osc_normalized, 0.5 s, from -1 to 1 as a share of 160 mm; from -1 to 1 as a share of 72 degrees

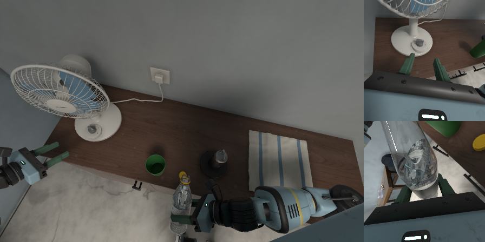R 261 217 97, -17 80 -57, 70 -31 -64, 60. L 354 689 119, 79 -34 -51, -41 -91 -2, 48. Camera 270 249 745, 44 5 -89, 22 -97 6

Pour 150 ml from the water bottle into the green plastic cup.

[-0.088, 0.548, -0.109, -0.012, 0.206, -0.001, 0.08, 0.000, 0.000, 0.000, 0.000, 0.000, 0.000, 0.12]
